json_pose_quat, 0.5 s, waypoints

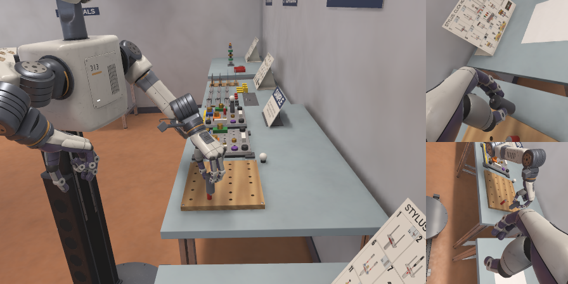R 295 -382 254, 0 1 -100, 26 97 1, 39, tips 15 20 124, 24 74 126, 6 74 125, -10 40 66, -22 39 59. L 490 -75 116, 0 0 -100, -90 44 0, 18, tips 15 -32 123, 23 -64 125, 6 -65 125, -10 -41 57, -22 -40 52. Base. Camera 792 -872 589, -31 87 -39, 95 31 -5
{"right": {"position": [0.295, -0.382, 0.254], "rotation": [0.001, -0.129, -0.992, -0.003], "gripper": 0.039, "thumb": [0.015, 0.020, 0.124], "index": [0.024, 0.074, 0.126], "middle": [0.006, 0.074, 0.125], "ring": [-0.010, 0.040, 0.066], "little": [-0.022, 0.039, 0.059]}, "left": {"position": [0.490, -0.075, 0.116], "rotation": [0.001, 0.530, -0.848, 0.001], "gripper": 0.018, "thumb": [0.015, -0.032, 0.123], "index": [0.023, -0.064, 0.125], "middle": [0.006, -0.065, 0.125], "ring": [-0.010, -0.041, 0.057], "little": [-0.022, -0.040, 0.052]}, "base": [0.000, 0.000, 0.000]}

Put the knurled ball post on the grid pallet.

{"right": {"position": [0.295, -0.381, 0.254], "rotation": [0.001, -0.129, -0.992, -0.002], "thumb": [0.015, 0.019, 0.124], "index": [0.023, 0.074, 0.126], "middle": [0.007, 0.074, 0.125], "little": [-0.021, 0.040, 0.059]}, "left": {"position": [0.474, 0.046, 0.133], "rotation": [0.001, 0.651, -0.759, -0.002], "gripper": 0.004, "thumb": [0.018, -0.058, 0.113], "index": [0.022, -0.050, 0.121], "middle": [0.006, -0.052, 0.119], "ring": [-0.011, -0.042, 0.056], "little": [-0.021, -0.040, 0.052]}}
